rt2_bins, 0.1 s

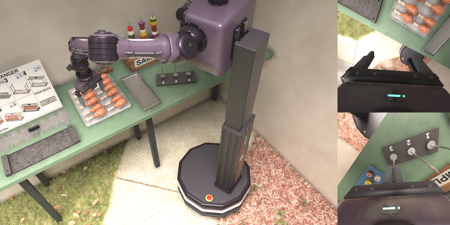R 329 -176 153, 1 -1 -100, 89 46 0, 5. L 452 431 292, 0 0 -100, 0 -100 0, 110. Base. Camera -452 927 1245, 43 -49 -76, -80 -60 -7

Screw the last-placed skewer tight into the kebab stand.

0 128 128 128 129 129 121 255 128 128 128 128 128 128 0 128 128 128
